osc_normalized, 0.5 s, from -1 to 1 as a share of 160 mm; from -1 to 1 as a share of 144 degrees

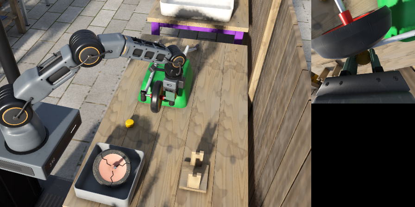R 529 355 152, 0 0 -100, 11 99 0, 34. Camera 722 -634 1026, -19 71 -68, 96 27 1

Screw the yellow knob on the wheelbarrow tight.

[0.002, -0.001, -0.001, 0.000, 0.000, -0.190, 0.49]
